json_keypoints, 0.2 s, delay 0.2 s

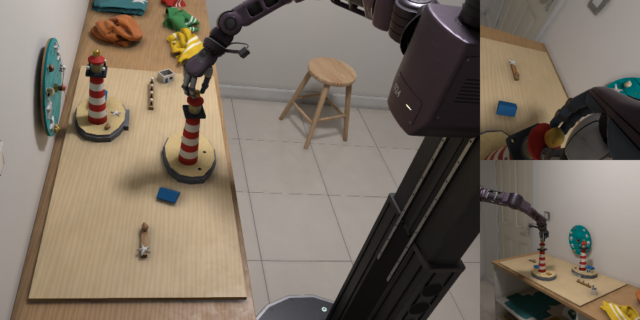R 491 -356 280, -1 0 -100, 81 59 -1, 24, tips 13 21 105, 20 57 105, 5 58 105, -8 34 56, -18 33 50. Base. Camera 669 783 1032, -22 -74 -64, -98 14 17
{"arm": {"points": [492.3, -355.5, 400.2, 473.5, -368.6, 280.4, 508.8, -343.0, 280.0], "thumb": [13.0, 21.3, 104.6], "index": [20.4, 57.1, 105.0], "middle": [5.0, 58.0, 105.1], "ring": [-8.3, 34.0, 55.6], "little": [-17.6, 33.1, 49.7]}, "base": [0.0, 0.0, 0.000]}

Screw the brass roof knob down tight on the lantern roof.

{"arm": {"points": [492.0, -355.7, 400.1, 487.1, -376.7, 280.0, 495.9, -333.8, 280.1], "thumb": [13.2, 21.8, 104.5], "middle": [4.9, 57.3, 105.1], "ring": [-8.4, 34.0, 55.2], "little": [-18.0, 33.2, 49.0]}, "base": [0.0, -0.1, 0.000]}
